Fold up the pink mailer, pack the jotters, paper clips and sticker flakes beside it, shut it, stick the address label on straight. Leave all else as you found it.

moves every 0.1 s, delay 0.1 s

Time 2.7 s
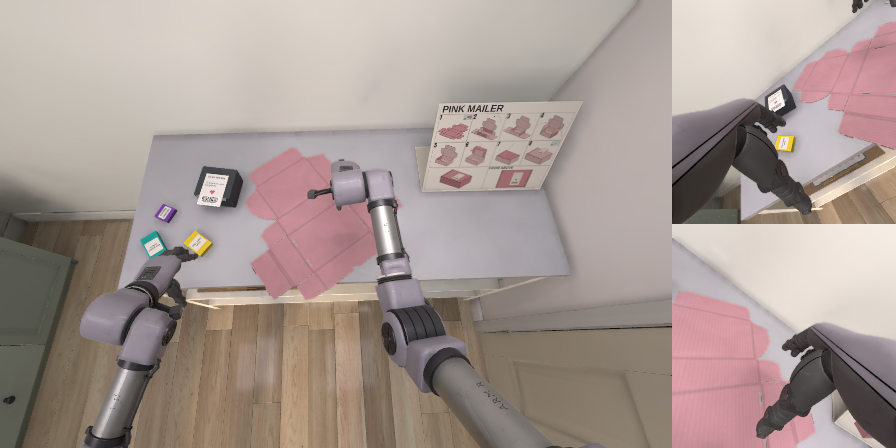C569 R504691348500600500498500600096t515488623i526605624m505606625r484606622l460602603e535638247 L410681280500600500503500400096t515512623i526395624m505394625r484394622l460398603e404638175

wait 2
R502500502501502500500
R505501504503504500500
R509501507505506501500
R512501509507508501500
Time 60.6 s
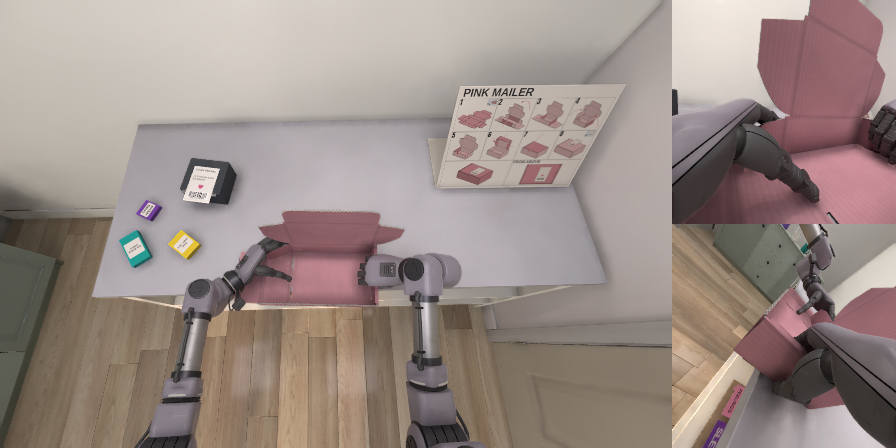C569 R527703284492598517400492502018t515533625i523573625m505561625r488560621l469560610e545653200 L468701298581557516490540409091t527506624i525403627m505396625r484397622l461400604e430652195

Rt501492500r500505500l499504500
Rt501492500l500499500
Rt501492501i500496501
Rt501492501i500496501l500499500 L501509495t476506496i500499500r500499500
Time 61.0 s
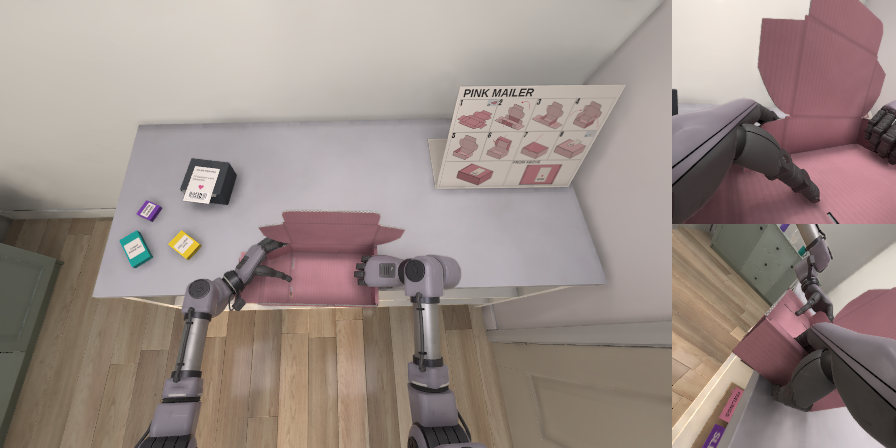C569 R527703284490598517401490502026t514528623i523569625m505568625r487569621l467570609e546653200 L468701298581557516490540409092t528507624i525403627m505396625r484397622l461400604e430652195

R505516495500500496500 L500498497t476508495i500498499m500497500r500497500l500498499
Rt502492501i500496500 L498487498503502503500i500498499
L486486498499508507500t478507495i500498499m500498500
Rt501494502i499493500 L475494495493514511500t486504496i500499500
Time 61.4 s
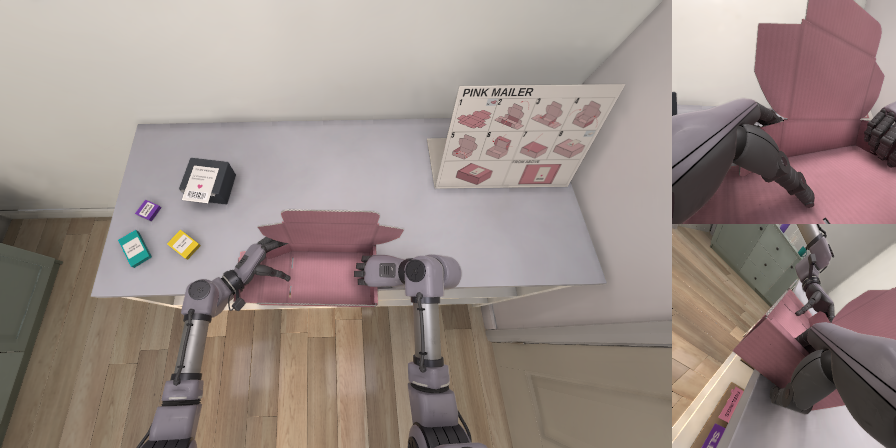C569 R527703284490598517401490502030t515525623i523571626m505569625r487569621l467570609e546653200 L467697298580558514487540409096t510511622i525402626m505394625r484394622l460398603e428651194

L470497494489518513500t496501499i500498500
L470500493486519513500t508500503i500495499
Ri499494499 L469500495486519514500t512500504i501495499
Ri499493499 L472500495487519514500t510499502i500496499
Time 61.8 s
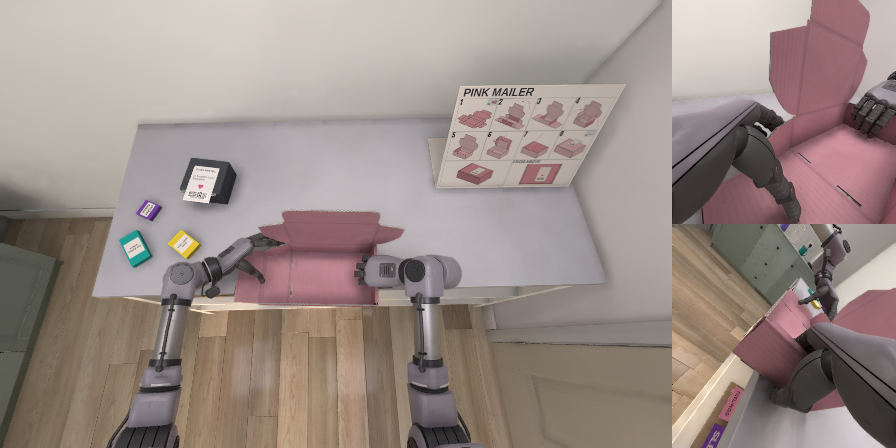C569 R527703284491598518400490502029t515525624i522570626m505569625r487569621l467569609e546653200 L455696295568572485459520411096t507513622i526396625m505394625r484394622l460398603e419649205

L481500492494521511500
Rt501495501 L493502488502522506500
L506505486509523502500
Ri499493499 L515505488513523500500i500502501
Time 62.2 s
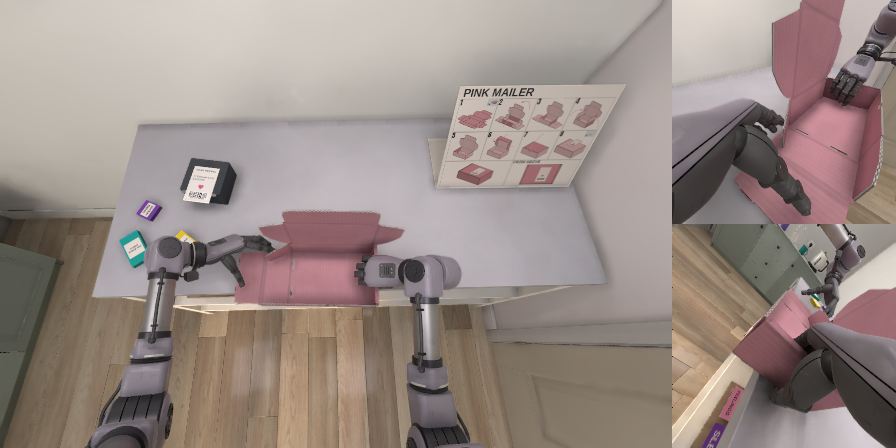C569 R527703284491598518400491502029t515525624i522569626m505569625r487569621l467569609e545653199 L447697291550579464433509427096t514512623i526392624m505394625r484394622l460398603e419648214

Rt501496501 L523504487514521499500
L528501485512518499500i500503501
Rt501495501 L531499479509514499500
Ri500498500 L532497476506510499500
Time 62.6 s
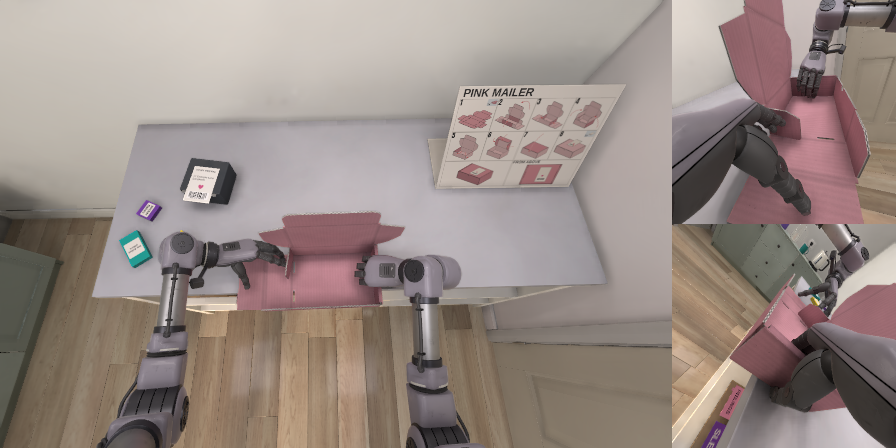C569 R527703284492598518400491502026t515526624i522565625m505569625r487569621l467569609e545653199 L455698287542584466417521449096t515512623i526395625m505394625r484394622l460398603e425650214

L532496474505507500500
Ri500499500 L533496479504505500500i500499500
Ri500500501 L532498496502503500500i500499500
Ri500501501 L528499513i500499500
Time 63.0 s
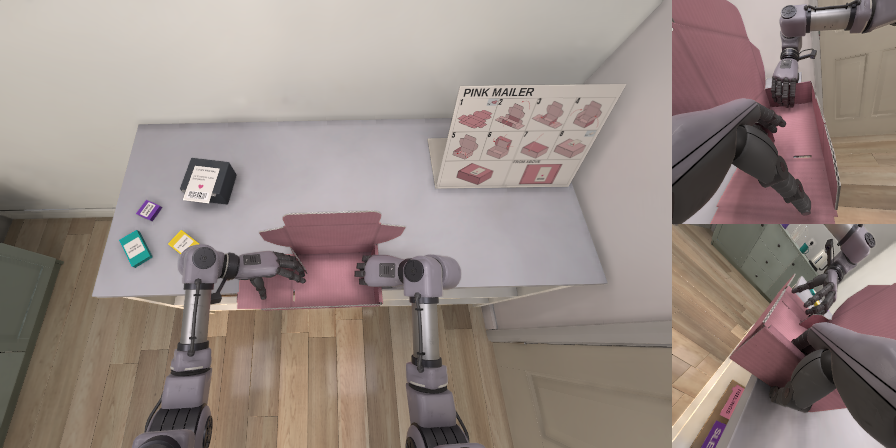C569 R527703284492598518400492503026t515526624i522565624m505569625r487569621l467569609e545653200 L469696277538587469411525461096t515512623i526395625m505394625r484394622l460399604e439653206

Rt501494502i500502501 L518500514
L507498505
Rt500493502i500502501 L500484495496498501500l500499499
Rt500491501i500502501 L499468492493494502500
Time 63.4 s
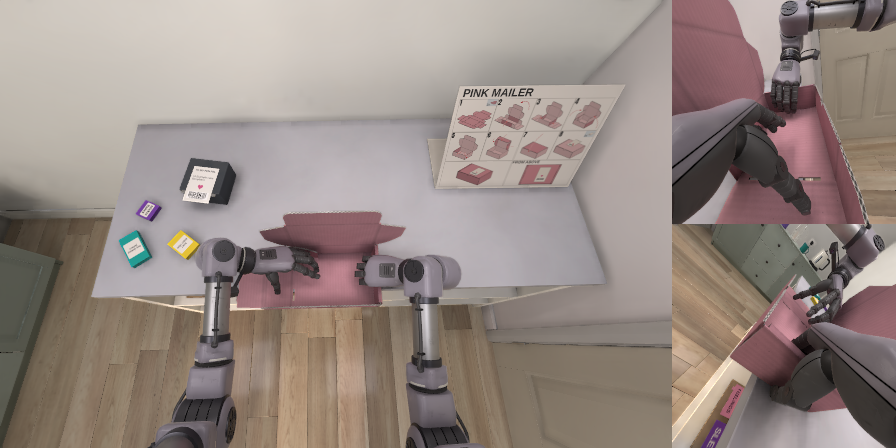C569 R527703284493598518400492503025t516528624i522566625m505569625r487569621l467569609e545653200 L476695281538587468411524461096t515512623i526396625m505394625r484394622l460399604e444653210

Ri500503501 L498459488490492502500
L495460482490490501500
Rt500490502i500504502 L487476469494488499500
Rt499490502 L480496457499487497500
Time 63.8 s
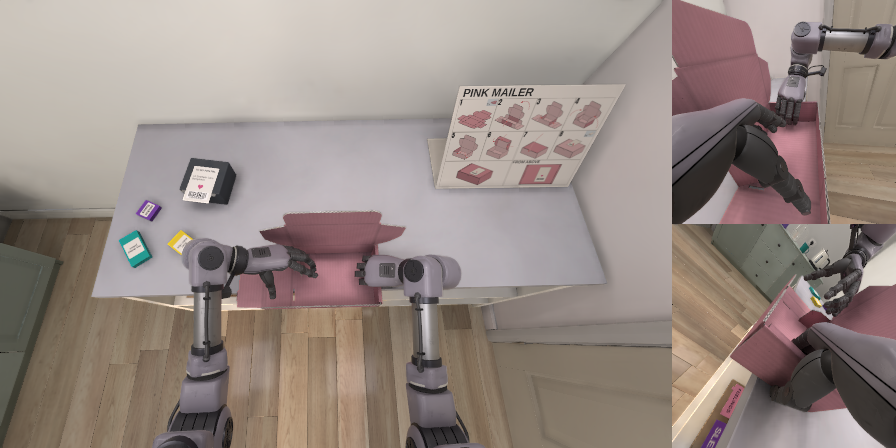C569 R527703284492598518400492503025t516527624i522566624m505569625r487569621l467569609e545653199 L474679276540584463416517448096t515512623i526396625m505394625r484394622l460398603e438653200

Ri500504502 L476507450502486496500
Rt499489501i500505502 L475508450503486496500
Ri501506502 L476508450503486496500
Rt499489501i501507502 L477509451503487496500
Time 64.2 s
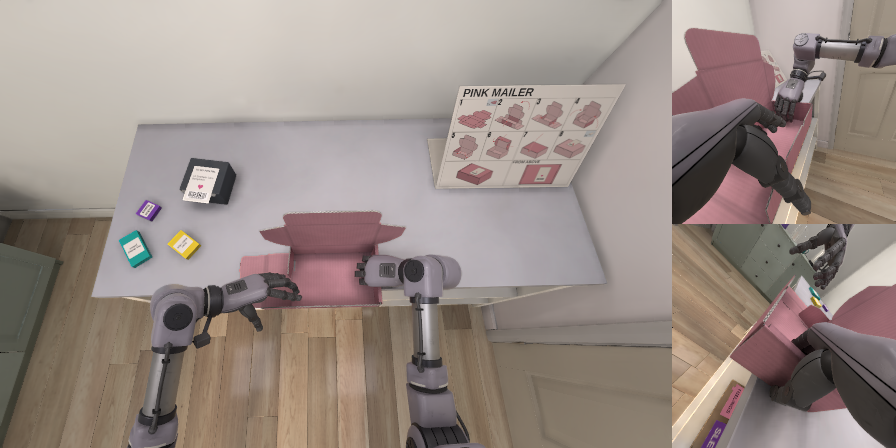C569 R527703284492598518400491503025t515527624i522565625m505569625r487569621l467569609e545653200 L465681257550583475429522433096t515512623i526396625m505394625r484394622l460398603e413641170

Rt499489501 L480511454502489498500
Ri501509502 L484513462501491499500
L493519480501495499500
Ri501510503 L499526496
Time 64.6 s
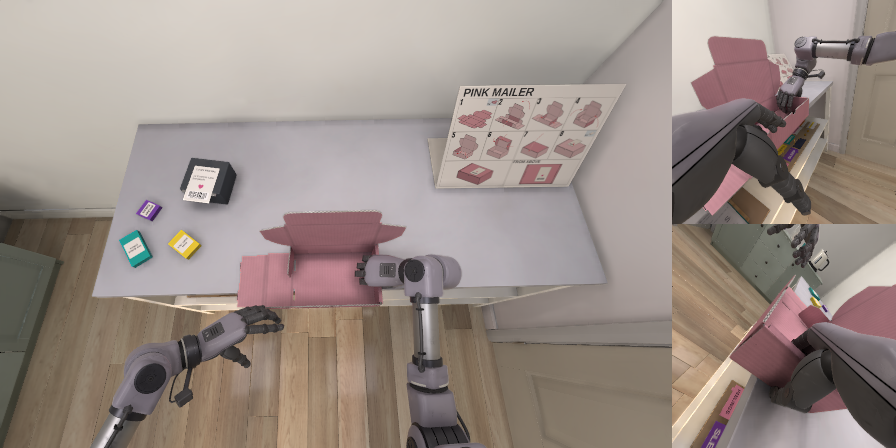C569 R527703284492598518400491503026t515526624i522565625m505569625r487569621l467569609e546653200 L458685240555582485441526424096t515512623i526396625m505394625r484394622l460398603e399624157

Rt499489502i501511503 L504527506
L504525506
Ri501511502 L502516503
Rt499491501i501511502
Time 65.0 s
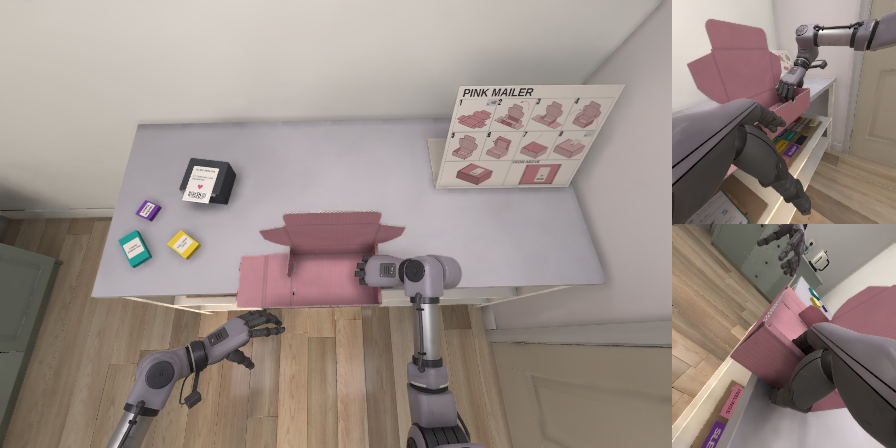C569 R527703284492598518400491502028t515524625i522566625m505569625r487569621l467569609e545653200 L459696243556581486441527424096t515512623i526396625m505394625r484394622l460398603e409633158

Ri501512502
L499500498
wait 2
Ri501513502 L499500498
L499501497
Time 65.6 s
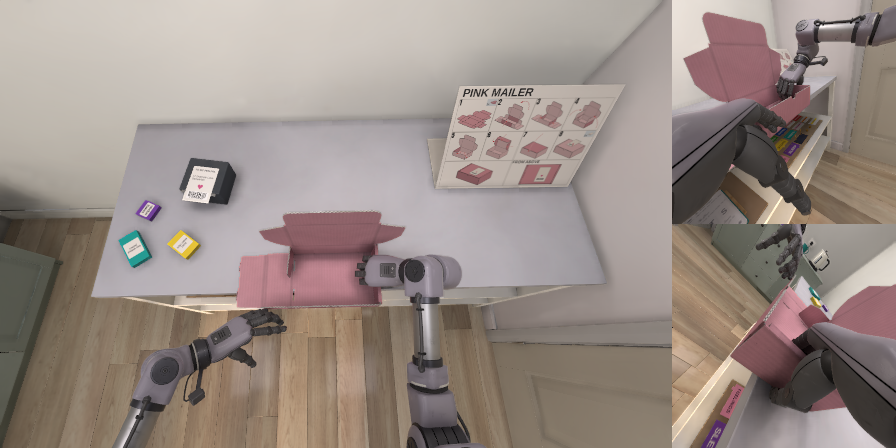C569 R528703284492598518400491503028t515525624i522567625m505569625r487569621l467569609e546653200 L459696243556582486441527424096t515512623i526396625m505394625r484394622l460398603e409633158

L499501497
Ri501513502
Rt500491501i501514502 L499500498
hold
L500500504500499500500
L502501517500496500500
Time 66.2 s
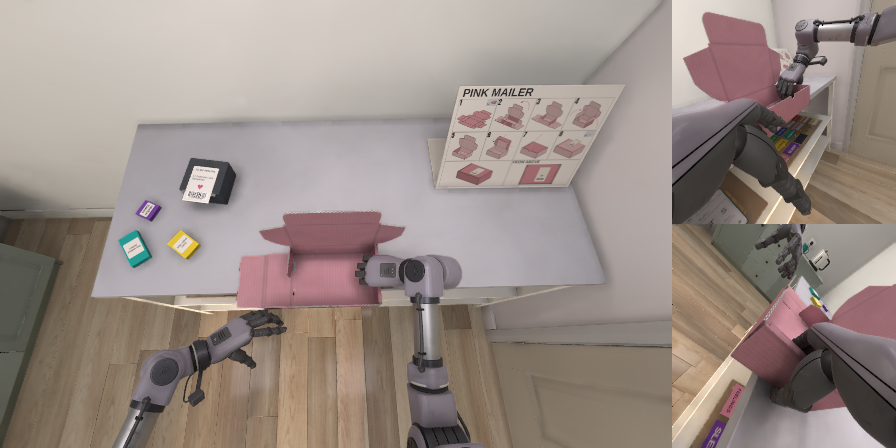C569 R528703284492598518400492502028t515525624i522567625m505569625r487569621l467569609e546653200 L459696242556582486441527424096t515512623i526396625m505394625r484394622l460398603e409632158

L499503529500495500500
Ri501514503 L491505534l499497499
L483507535l499498499
L481507535
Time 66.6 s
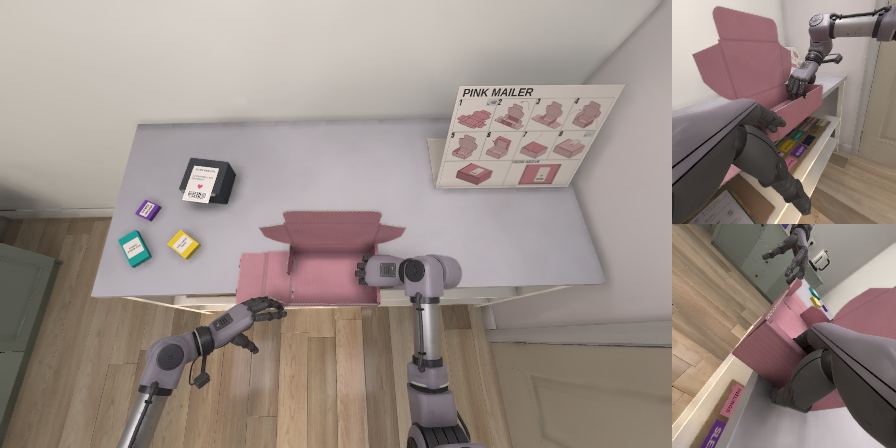C569 R527703285492598518400491503030t516525624i523570626m505569625r487569621l467569609e546653200 L457698255557582488445527421096t515512623i526396625m505394625r484394622l460396602e411639168

Ri501510501 L492506531l500501501
Rt499494501i501505500 L513504525l500502501
Rt499496501i500502500 L530502514
Ri500499500 L539501502
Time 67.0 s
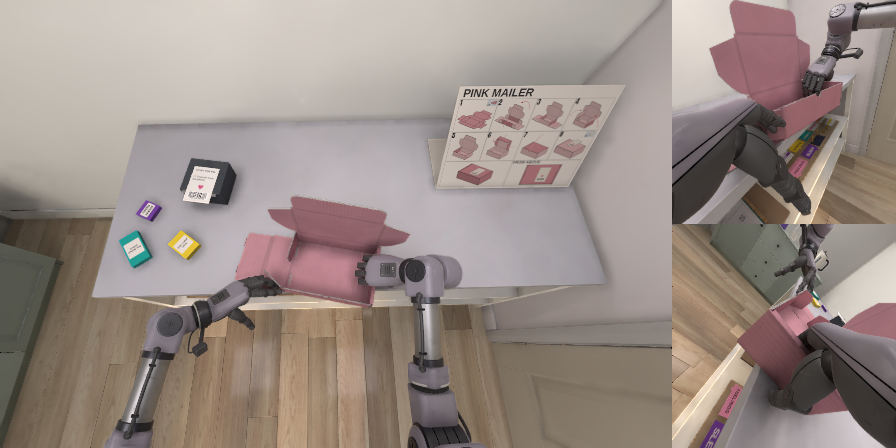C569 R527703285492598518400491503037t514521625i523577627m505569625r487569621l467569609e546653200 L456700266557582488445527421096t515512623i526396625m505395626r484394622l460397603e415644177

Rt501498501i500498500 L539501489m500496499l500501501
Rt501499501i500497500 L534501479m500498499l500499500
Rt502499501i500495500 L525502478
Rt502500501i499493500 L513501486m500501500
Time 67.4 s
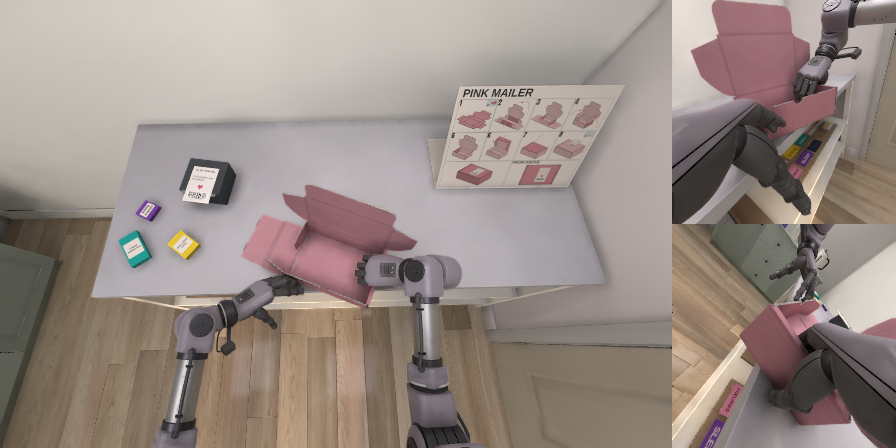C569 R528703285493598518400492503036t513522625i523577626m505569625r487569621l467569609e545653200 L472700263557582489445527421096t515512623i526396625m505393625r484394622l460398603e436648172

Ri499492500 L502492496
Rt503501500i499490499 L495476503
Rt503502500i499489499 L492465504498498498500
Rt503503500i499488499 L487465500495493495500
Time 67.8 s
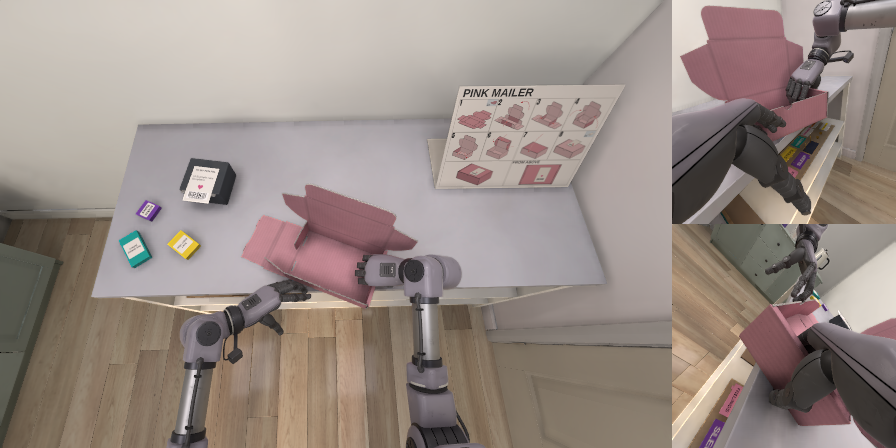C569 R527703285493598518400492503036t513521625i523576627m505569625r487569621l467569609e545653199 L473696262556582489445527421096t515512623i526396625m505394625r484394622l460397603e436648171

Rt504504499i499486498 L481475491492487490500
Rt504505499i499485498 L477487483489481485500
Rt504507499i499484497 L475496477486477482500
Rt505508499i499484497 L475499476485475481500
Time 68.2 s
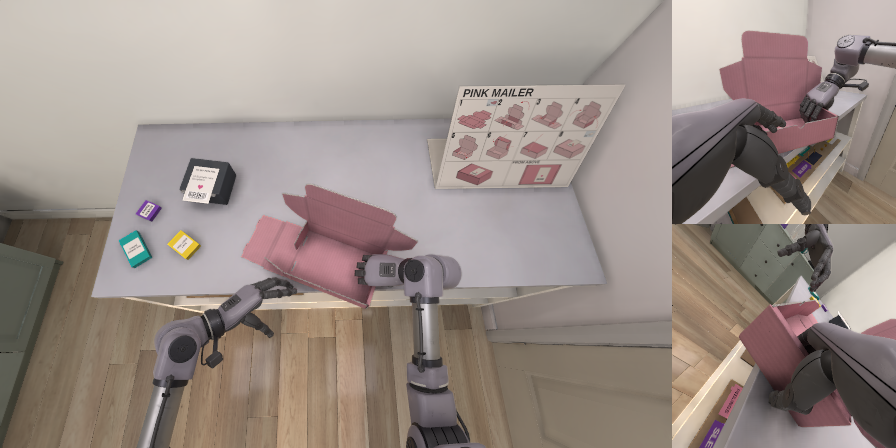C569 R527703285492598518400491503037t513520625i523574626m505569625r487569621l467569609e546653200 L466684260571570492467523409096t515512623i526396625m505394625r484394622l460397603e414637161

Rt505510499i499485497 L476500477485475481500
Rt506510499i499487497 L476504477486476479500
Rt506511499 L480509478487479479500
Rt506512499i499487497 L482515479488482479500
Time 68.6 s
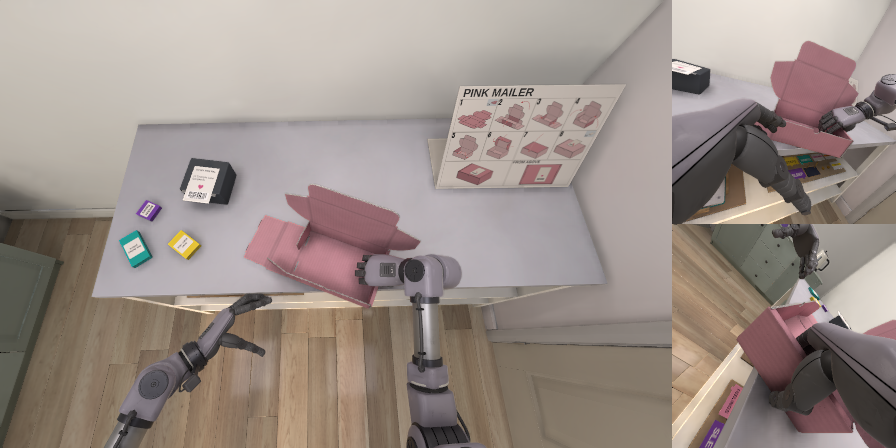C569 R527703285492598518400491503034t513520625i522569625m505569625r487569621l467569609e545653200 L457684251588547508505507400096t515512623i526396625m505394625r484394622l460397603e398622154

Rt507513498 L485517481490484480500
Rt507514498i499487497 L485519482490483478500
Rt507515498 L484520481490483476500
Rt507515498i499486497 L485530484491485478500
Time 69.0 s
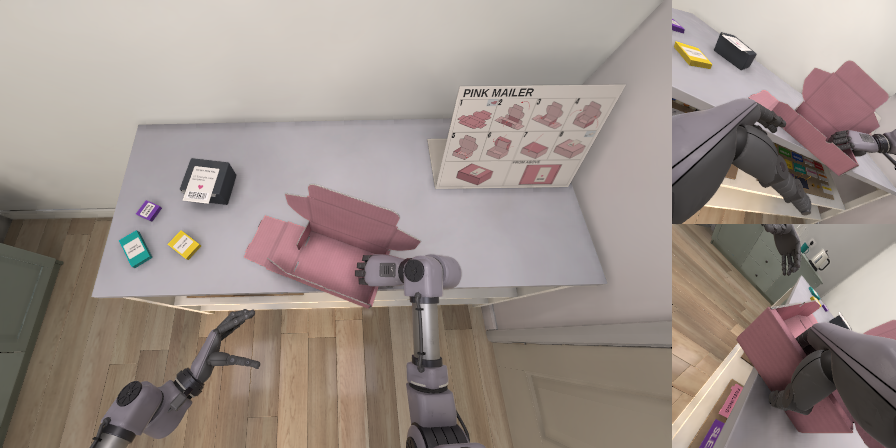C569 R527703285492598518400492502033t514521625i522569625m505569625r487569621l467569609e545653200 L450690245594522525528487405096t515512623i526396625m505394625r484394622l460397603e399622153

Rt507516498 L489540491494490485500
Rt507516497 L495545498497495492500
Rt507517497i499485497 L498543501
Rt508517497 L499529501
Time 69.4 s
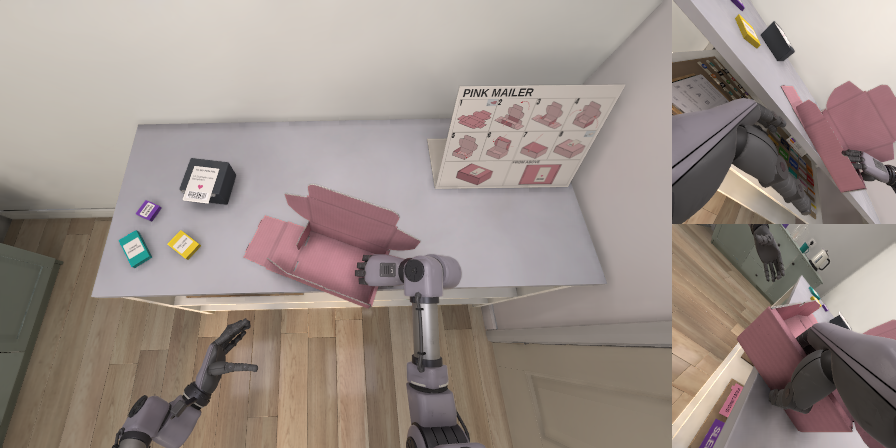C569 R528703285492598518400492503032t514522625i523570626m505569625r487569621l467569609e545653200 L446706243593506536537474411096t515512623i526396625m505394625r484394622l460397603e411634159

Ri499484496 L499512499499500500500
Rt508518496
hold
Rt508517496
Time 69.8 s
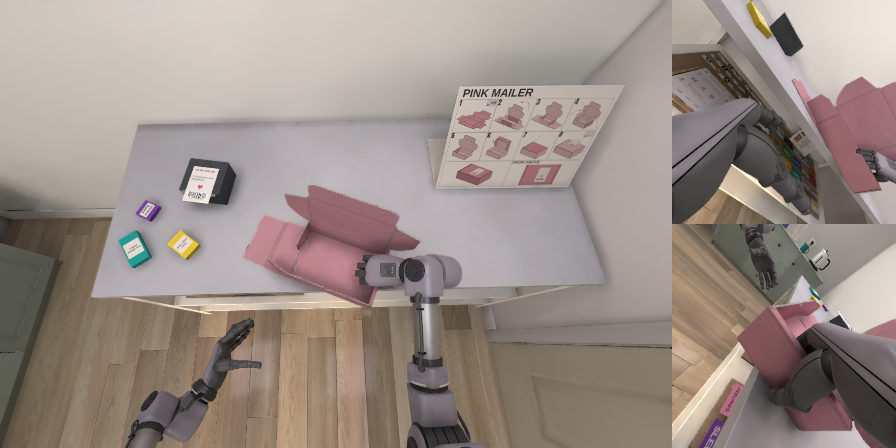C569 R528703285493598518400493502024t515526624i522562624m505569625r487569621l467569609e545653200 L446711243593506536536473411096t515512623i526396625m505394625r484394622l460397603e412636160

Ri500496499
Rt507513497i500500501 L497500497
Ri500502502 L496500497
Rt507512498i500504502
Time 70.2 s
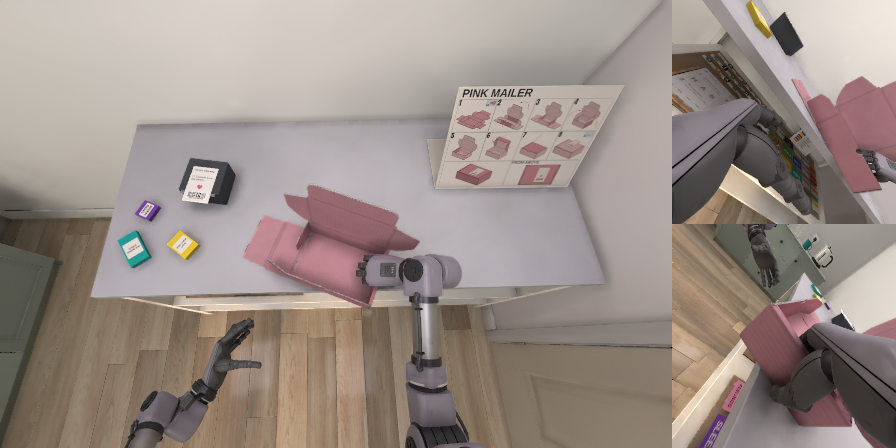C569 R529703285495598519400494502020t515527624i521557622m505569625r487569621l467569609e545653200 L446711243593506536536473411096t515512623i526396625m505394625r484394622l460397603e412635160

Rt507512498i501507503 L497500497
Ri501510503
Rt507511498i501512503
R496512493t507509498i501514503 L497495497
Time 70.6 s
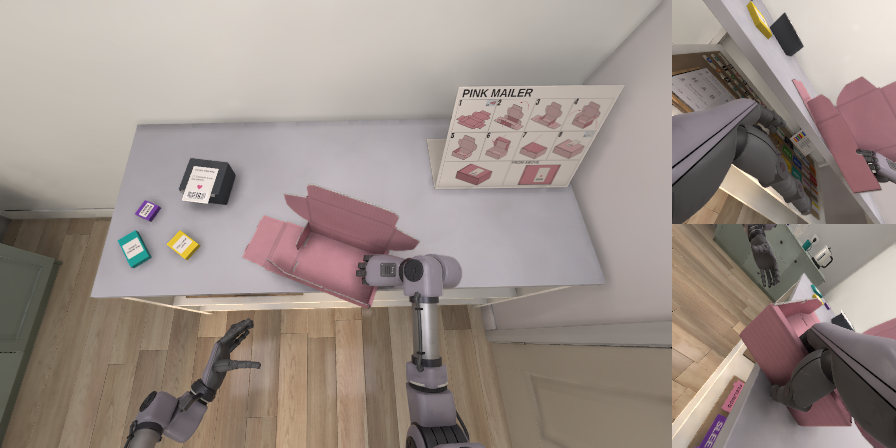C569 R529703285495598519400494502020t515528624i521558623m505569625r487569621l467569609e545653200 L446711243593506536536473411096t515512623i526396625m505394625r484394622l460397603e411635160

R498501495t507504499i502519504m500504500r500504500l499504500 L497480497
R501492498t505497500i502524503m500508500r499507500l498507500 L497465499500501502500
R503491501499500499500t498485502i502526501m500510500r499510500l498509500 L498459504500503505500
R504495503t494480502i501511499m500511500r499510500l498507500 L499463513501506509500
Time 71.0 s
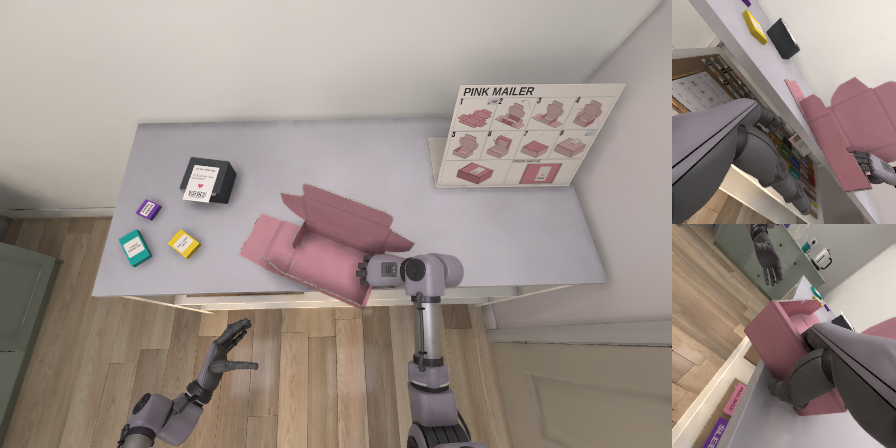C569 R529701285494598517400493502032t522530623i523580626m505574626r487574621l466575609e546653201 L445700243593508535536474410096t515512623i526396625m505394625r484394622l460397603e404627155

R503499501500499498500t494482501i500502500m500508500r499508500l498508500 L498476522501511514500
R503500500500499498500i500496500 L497489528501515519500
R503500501 L496494531502516521500
R503500501500500499500m500501500 L496495532503516522500
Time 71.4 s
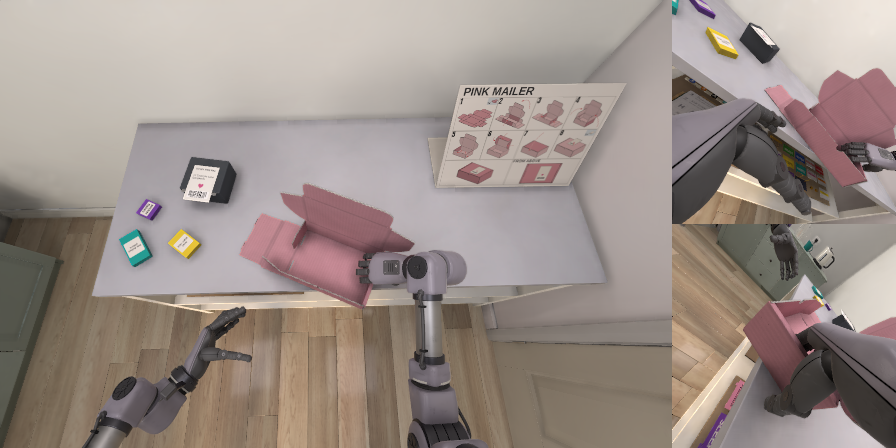C569 R530700285496599517400496501058t516511625i524586626m505583626r486583621l464584609e546653201 L445693250594525522527480406096t515512623i526396625m505394625r484394622l460397603e395622158

R503500500500500498500 L496495531502516522500
R503500500499500498500 L496493534502517524500
R502500501499499498500 L495491540502519528500
R503500501500499498500 L495490545502521530500
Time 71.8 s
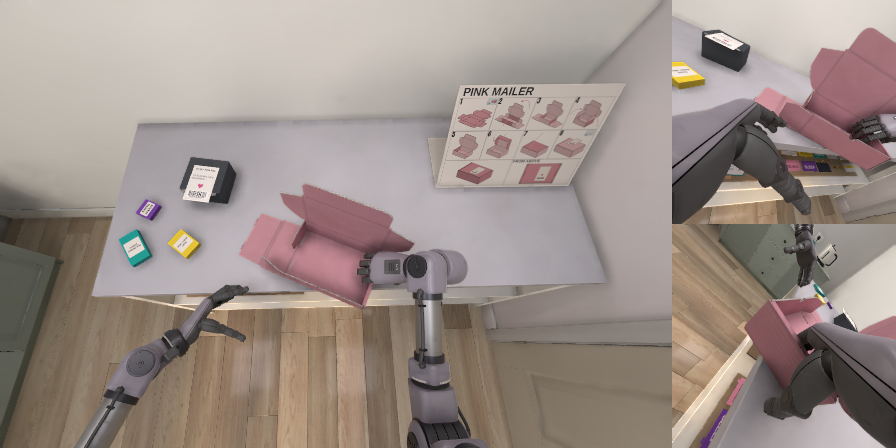C569 R532700285498599516400498501060t515510625i524584626m505584625r486584621l464584609e546653202 L442690265582557498505490401096t515512623i526396625m505394625r484394622l460397603e398631168

R504500501500500498500 L496490546502521531500
R504500501500500498500 L497489546503521531500
R504499501500500498500 L498488546503522531500
R503499501500499498500 L500488546502522531500
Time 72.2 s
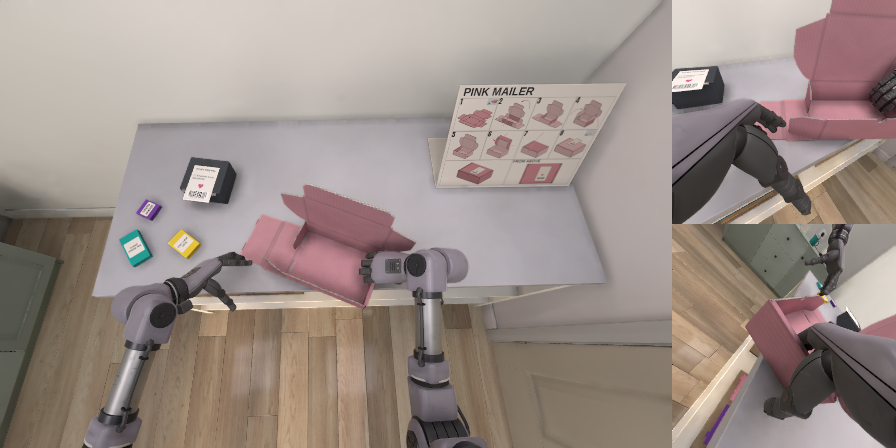C569 R533700285501599516400501501060t515510625i524584626m505584625r486584621l464584609e546653203 L440687283546587481479490403096t515512623i526396625m505394625r484394622l460397603e415647191

R503500501499499498500 L502487546502522531500
R503503500499500498500 L508491547501521529500
R501506499 L514496548501519525500
R500509498500500499500 L523506545500514518500
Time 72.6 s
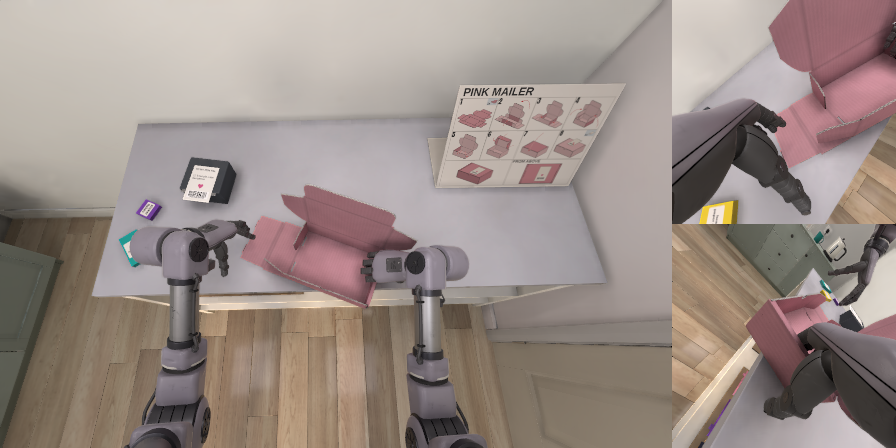C569 R534700286504599515400504500060t515510625i524584626m505584625r486584621l464584609e545653203 L439682303501597476457479412096t515512623i526396625m505394625r484394622l460397603e443651221

R499510498 L529517540500508510500
R499508499500500499500 L529522533
R500506499 L523520524
Ri500501500 L516515516
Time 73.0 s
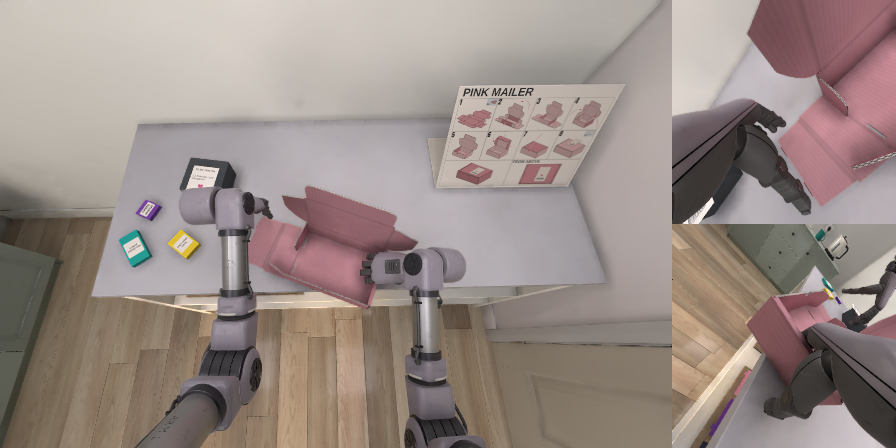C569 R534702285504599515400504500059t515510625i524584625m505584625r486584621l464584609e545653203 L449688318487596476452473416096t515512623i526396625m505394625r484394622l460397603e457646234

L511511511501501500500
L506507506
hold
hold
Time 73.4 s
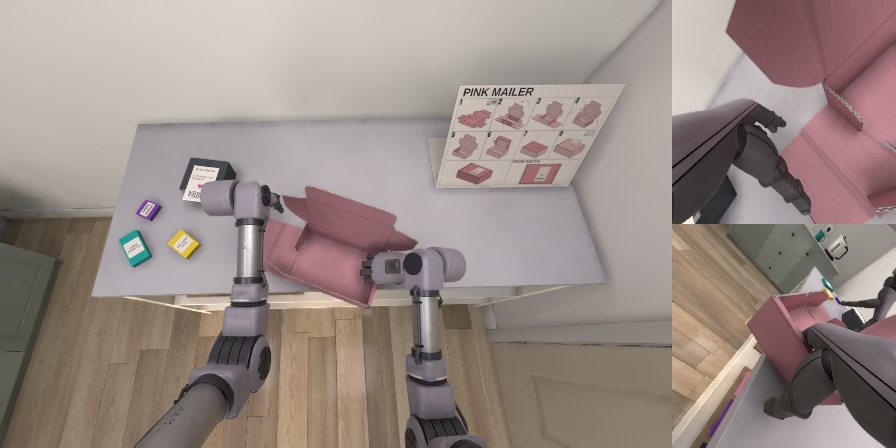C569 R534702285504599515400504500059t515509625i524583625m505584625r486584621l464584609e545653203 L453692323487596477452473417096t515512623i526396625m505394625r484394622l460397603e459645236

hold
Ri500502501
L500500500
L501501501
L502501502
Ri500503501
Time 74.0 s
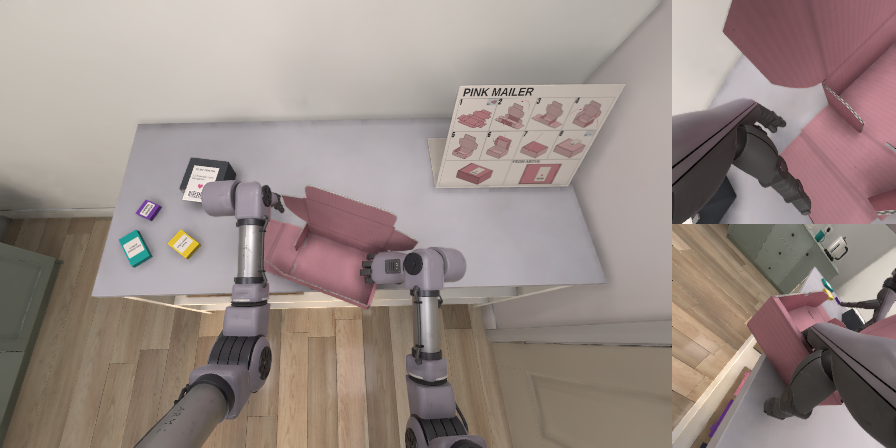C569 R534702285504599515400504500059t515509625i524583625m505584625r486584621l464584609e545653203 L454692323487597477452474417096t515512623i526396625m505394625r484394622l460397603e459645237

hold
Ri500503500 L499500499
hold
Ri500504500 L499507498
L498518496500499500500
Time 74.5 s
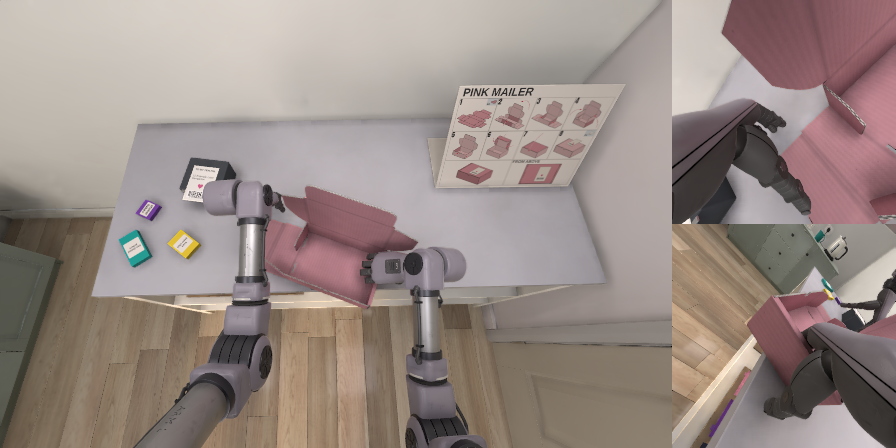C569 R534702285504599515400504500059t515509625i524583625m505584625r486584621l464584609e545653203 L454692323487597477452474416096t515512623i526396625m505394625r484394622l460397603e459645236

L497524494
L497521495
L496514492500499500500
L493506485500498500500
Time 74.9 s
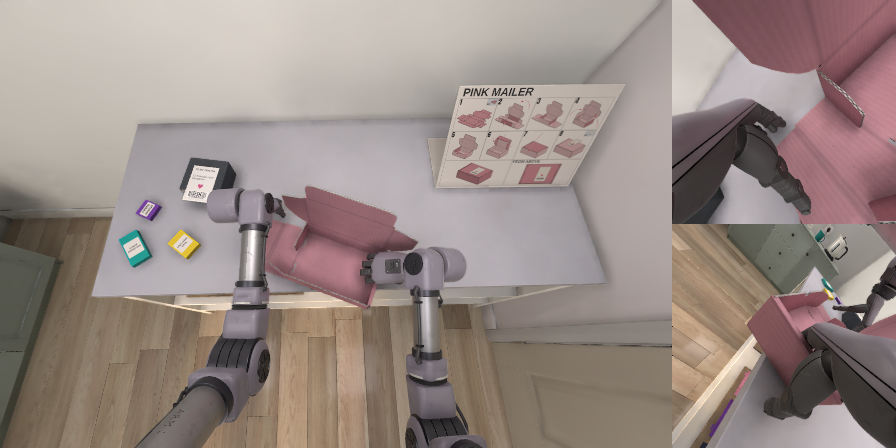C569 R534702285504599515400504500059t515509625i524584625m505584625r486584621l464584609e545653203 L453700322487597478452474416096t515512623i526396625m505394625r484394622l460397603e458646234

Ri500504500 L488505474499497501500m500500501
L484504465499496501500
L485504463498495500500m500505502
L487504466497495500500m500506502
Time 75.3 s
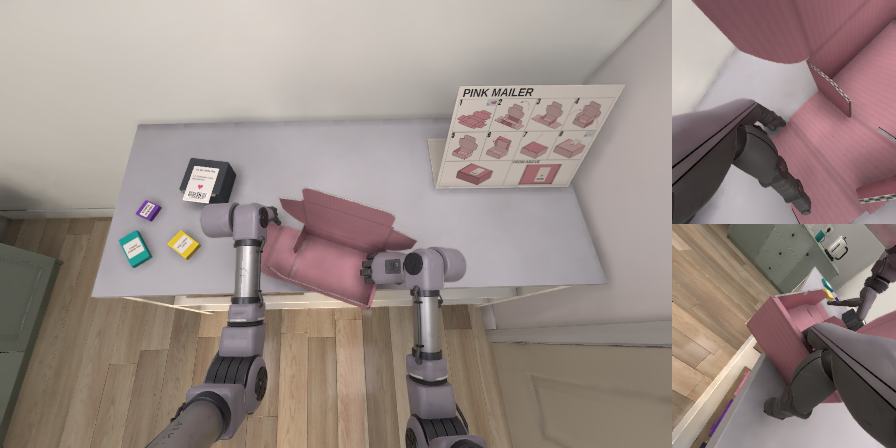C569 R534702286504599515400504500060t515509625i524585625m505584625r486584621l464584609e545653203 L449700312489597479456476413096t515512623i526395625m505390624r484394622l460397603e456651222

L490504470497495501500
Ri500501501 L491504470497494501500m500506502
L492504469497494501500m500506502
Ri500500501 L493504468497495500500i500499500m500507502
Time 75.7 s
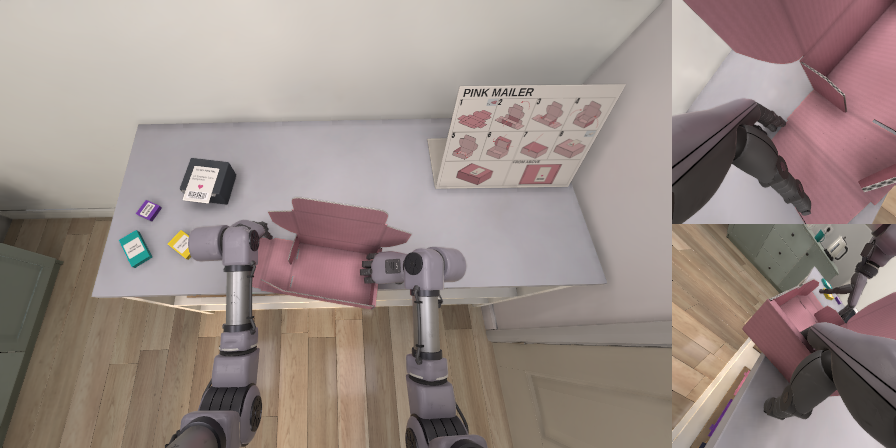C569 R534702286504599515400504500061t515509625i524587625m505584625r486584621l464584609e545653203 L445700301491597478464476410096t515512623i526395625m505392625r484394622l460397603e455653211

Ri500499500 L494504472497496500500
L496504477497496500500
Ri500499500 L497495485m500506501
L496480493
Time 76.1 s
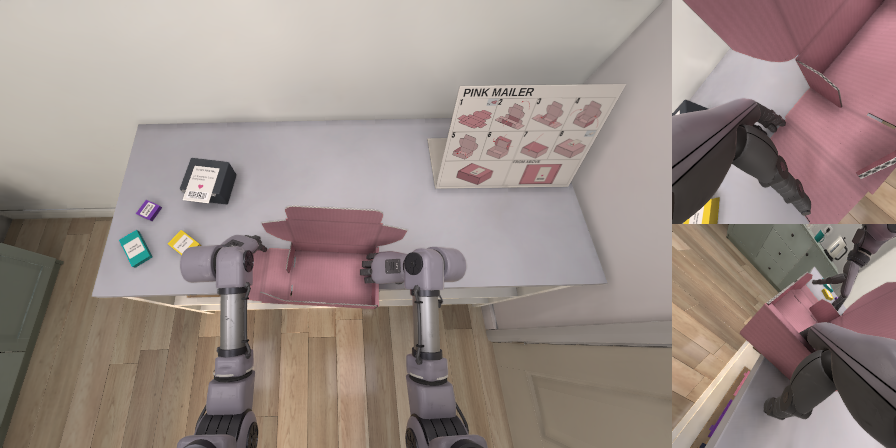C569 R534702286503599515400504500061t515509625i524586625m505584625r486584621l464584609e545653203 L443700292492597478469476408096t515512623i526394624m505393626r484394622l460397603e454653203

R501508498i500498501 L492473489502501497500
R501513497 L488482471508504492500m500498499
R501515495 L486495451512507488500m500496499
R501515495i500497501 L486500444514508486500m500496499
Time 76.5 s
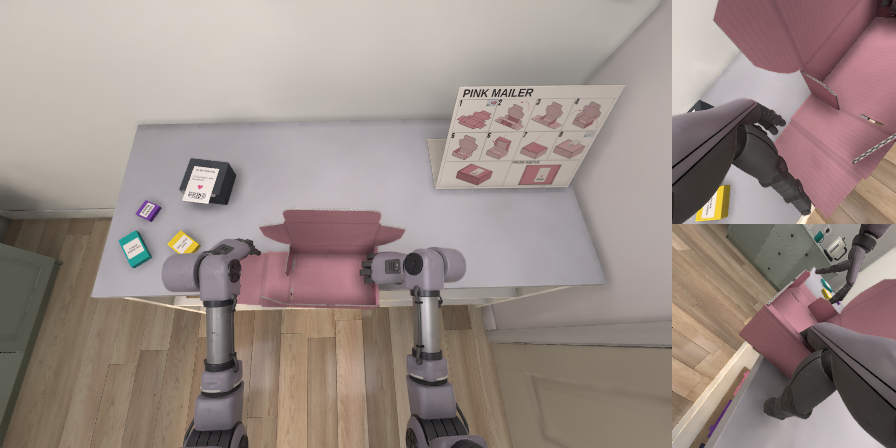C569 R534702286502599516400502500061t515509625i524586625m505584625r486584621l464584609e546653203 L440692284498599484464485408096t515512623i526394624m505397626r484394622l460397603e440652187

L490502445514507485500
L494504444513507484500
L500508447512508484500
L506513451512508485500
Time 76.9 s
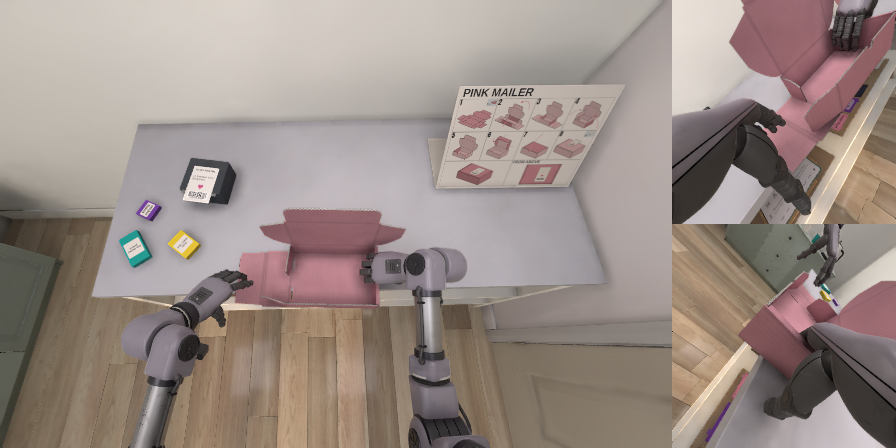C569 R533702286501599515400501500060t515509625i524584625m505584625r486584621l464584609e547653203 L437693263518598502454510412096t515512623i526394624m505394625r484394622l460397603e410634159

L515516460509505488500
Ri500499500 L523514475505502493500
L523509488
L513504495
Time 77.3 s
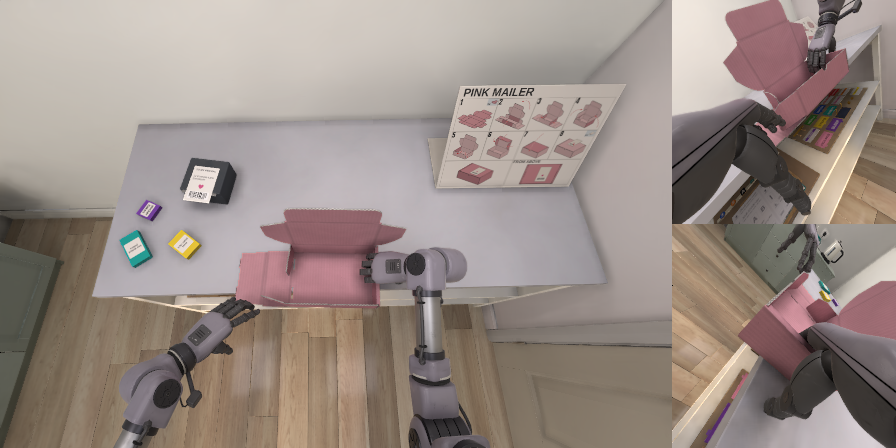C569 R533702286501599515400501500060t515509625i524584625m505584625r486584621l464584609e547653203 L445699250531594512451527417096t515512623i526394624m505394625r484394622l460397603e412629150

hold
L499500499500500499500
Ri500498502
hold
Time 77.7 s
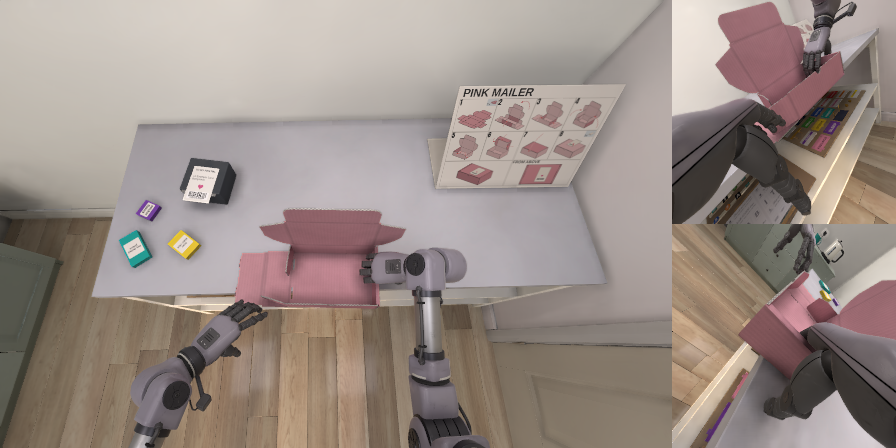C569 R533703286501599515400501500060t515509625i524585624m505584625r486584621l464584609e547653203 L447699249532594512451527417096t515512623i526394624m505394625r484394622l460397603e413629150

hold
hold
L499500498
L499500497
hold
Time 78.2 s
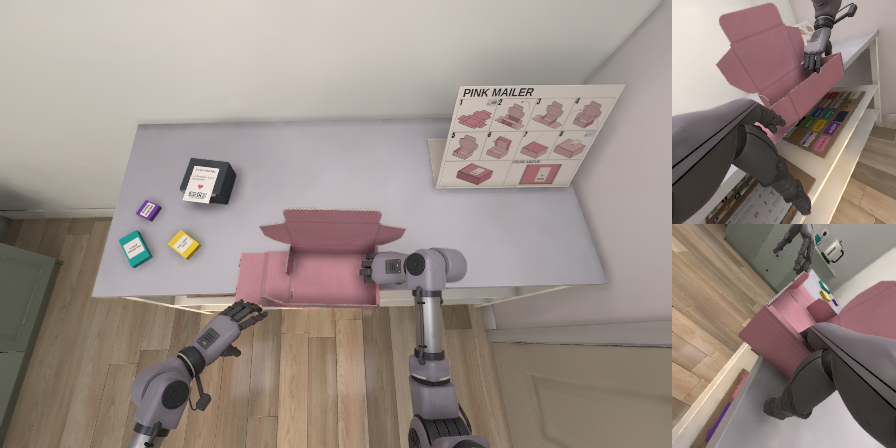C569 R533702286501599515400501500060t515509625i524584625m505584625r486584621l464584609e547653203 L446699249532594512451527417096t515512623i526394624m505394625r484394622l460397603e413629150

hold
hold
L497500509499501500500
L495500520
